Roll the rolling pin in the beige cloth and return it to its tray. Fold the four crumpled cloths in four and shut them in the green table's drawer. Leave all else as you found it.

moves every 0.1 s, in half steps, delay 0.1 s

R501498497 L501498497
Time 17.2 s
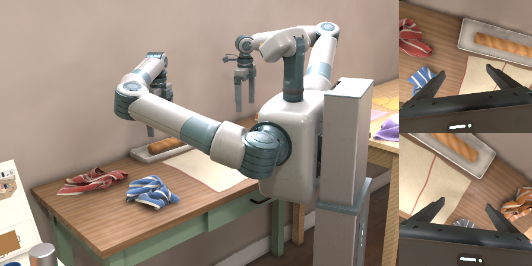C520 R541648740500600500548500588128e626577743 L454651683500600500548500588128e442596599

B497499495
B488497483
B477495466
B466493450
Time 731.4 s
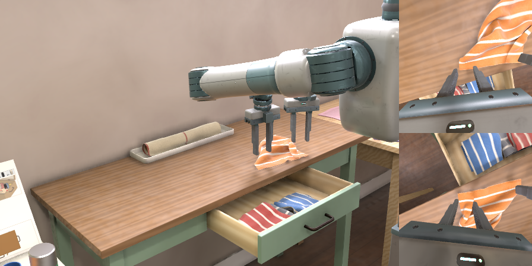C520 R591672692500600500401500486044e667571712 L550672668500600500588500547048e499586603

R499508485500466500497 L508504498
hold
R500500494500490500500
hold
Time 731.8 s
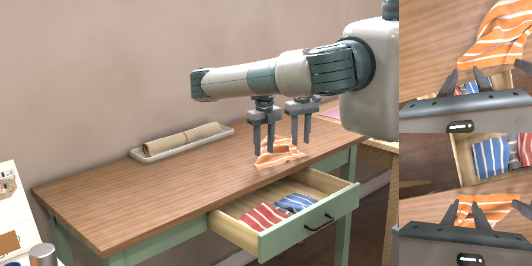C520 R591673690500600499406500465041e665570712 L552673668500600500588500548048e500587603

hold
hold
hold
L499498498
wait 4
R499498496 L499498496
L498498494
hold
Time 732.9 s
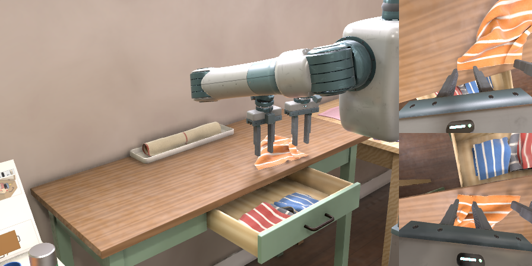C520 R591673690500600499407500464041e665570712 L552674668500600500588500548048e500587603

R499498496
hold
hold
R501506496 L499506498
R501514497 L501516497
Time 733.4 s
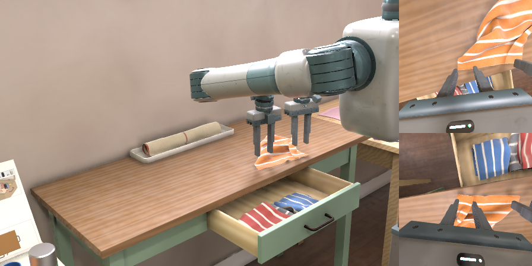C520 R591673690500600499407500464041e665570712 L552674668500600500588500548048e500587603

R501528497 L501530497500498500500
R502536499502500499500 L502540499
R502544499 L502546499e511524501
R502544499 L502546499
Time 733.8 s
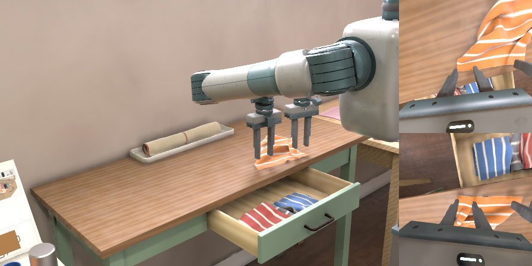C520 R591677690500600499407500464041e664573712 L552677668500600500587500549048e501590603

R501540497 L501540497
R501530497 L501532497
R501518497
R501508497
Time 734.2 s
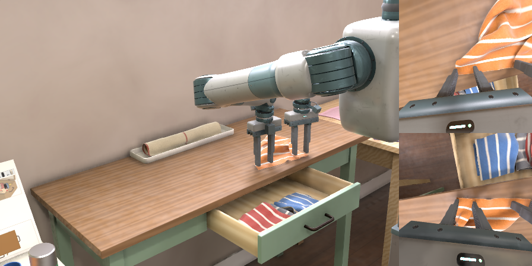C520 R591684690500600500407500464041e663577711 L552685668500600500587500549048e503593603

hold
hold
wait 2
R499500498 L499500498
R499502498 L499502498
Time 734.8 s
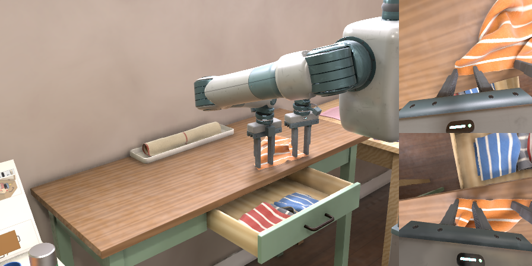C520 R591685690500600500407500464041e663578711 L552686669500600500587500549048e503594603

R499504498 L499504498
L499504496
R501504496 L499504496
R501504496 L499504496502500499497
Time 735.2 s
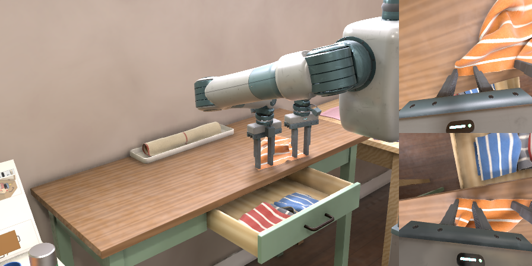C520 R591686690500600500407500464041e663578711 L552687669500600500587500549048e503594603

R501504496 L501502497502500499496
R499504498500500500494 L501502497500500500494
R499504498
hold
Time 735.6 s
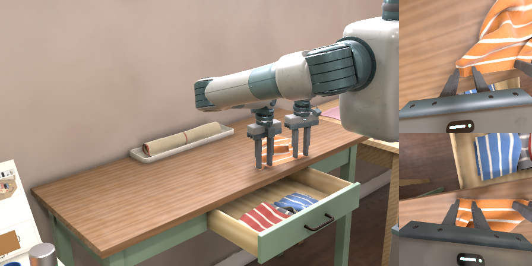C520 R591687690500600500407500464035e663578711 L552687669500600500587500549039e503595603

L499504498
R501504497502500499494 L499504496500500500493
hold
R501502497502500499493 L499502496500500500493
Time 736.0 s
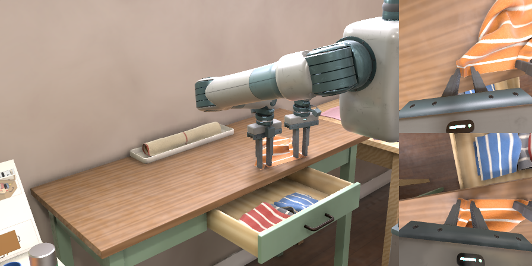C520 R591687690500600500407500464030e663579711 L552687669500600500587500549033e503595603

hold
R501504497500500500494 L499502496500500500494
hold
R501502497500500500494 L499504496500498500493
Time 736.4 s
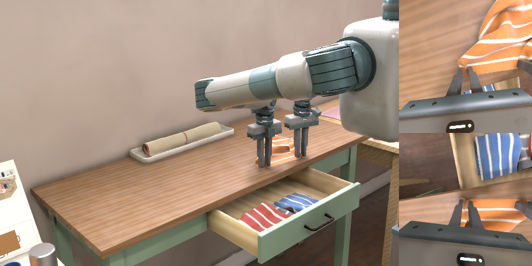C520 R591687690500600500407500464017e663579711 L552687669500600500587500549020e503595603

hold
R501502497500500500496 L497502497500500500495
hold
R501504497500500500495 L497504497500500500495
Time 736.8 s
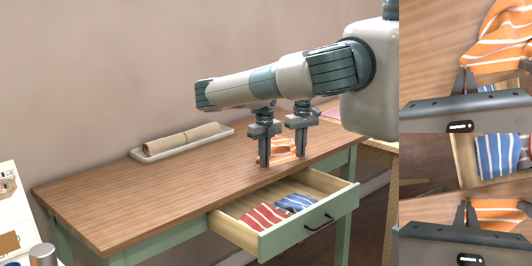C520 R591687690499600500407500464006e663579711 L552687669500600500587500549007e503595603

hold
R501502497
L497502497
hold
L499504496
R501504497
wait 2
R497490499499508498500 L496490495
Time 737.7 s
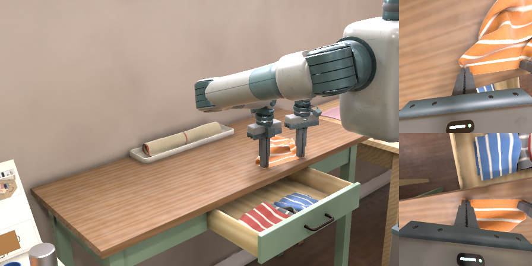C520 R591687690499600500407499464002e663579711 L552687669500600500587499549003e503595603

R494476500499516498500 L492474494
R487452500499530498500 L487452494501498502500
R483432499499540498500 L485432494
R480422498502546499500 L484422490500496500500
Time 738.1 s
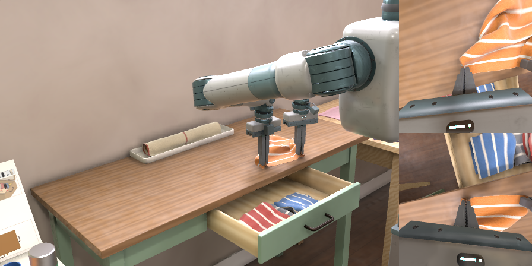C520 R590683690500600500404500474002e663578711 L551683668500600500587500549003e502593603

R480422498501550497500 L484422490498496501500
R477428499500550500500 L480426492500496500500e480454496
R475432500500550500500 L479430492501496502500
R473436500501550502500 L475434494
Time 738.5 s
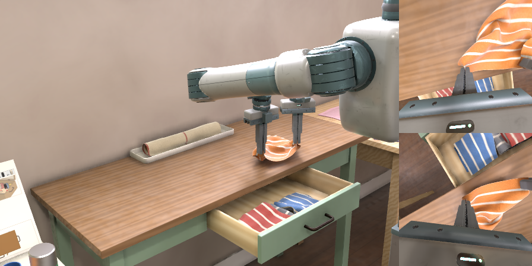C520 R587671690500600500400500501002e663572712 L548671667499600500586500551003e498587602

R471436501501550504500e484468501 L474436492503496501500
R469438502501550504500 L470440493
R467440502501550504500 L468440494503496503500
R465442501501550504500 L467444494
